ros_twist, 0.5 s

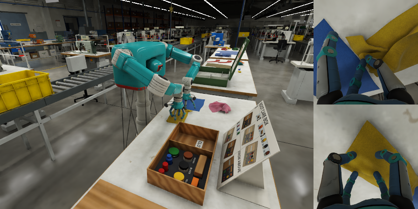R 341 -88 31, 0 1 -100, -2 100 1, 56, tips 0 -34 123, 35 0 123, 0 35 123, -34 0 123. L 348 86 31, 1 0 -100, 28 -96 0, 0, tips 0 7 126, 75 0 122, 0 -5 127, -76 0 122. Base. Camera 676 -1057 616, -41 80 -43, 89 46 -1

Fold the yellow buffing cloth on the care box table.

right_twist: {linear: {x: -0.001, y: 0.002, z: -0.028}, angular: {x: 0.00, y: 0.00, z: 0.00}}
right_gripper: {position: 0.056}
right_thumb: {thumb_x: 0.000, thumb_y: 0.000, thumb_z: 0.000}
right_index: {index_x: 0.000, index_y: 0.000, index_z: 0.000}
right_middle: {middle_x: 0.000, middle_y: 0.000, middle_z: 0.000}
right_ring: {ring_x: 0.000, ring_y: 0.000, ring_z: 0.000}
left_twist: {linear: {x: 0.000, y: 0.000, z: 0.000}, angular: {x: 0.00, y: 0.00, z: 0.00}}
left_gripper: {position: 0.000}
left_thumb: {thumb_x: 0.000, thumb_y: 0.000, thumb_z: 0.000}
left_index: {index_x: 0.000, index_y: 0.000, index_z: 0.000}
left_middle: {middle_x: 0.000, middle_y: 0.000, middle_z: 0.000}
left_ring: {ring_x: 0.000, ring_y: 0.000, ring_z: 0.000}
cmd_vel: {linear: {x: 0.000, y: 0.000}, angular: {z: 0.000}}
